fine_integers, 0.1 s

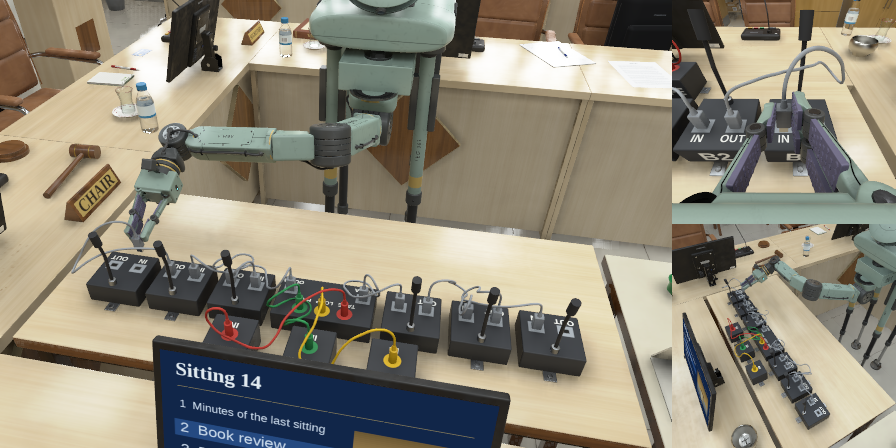R 819 -416 116, 93 -1 -38, -1 -100 0, 17. Base. Camera 1649 151 827, -79 -14 -60, -18 98 1
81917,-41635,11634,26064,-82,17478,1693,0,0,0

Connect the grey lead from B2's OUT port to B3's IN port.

83845,-41556,10108,25359,-77,18470,0,-9,-1,0
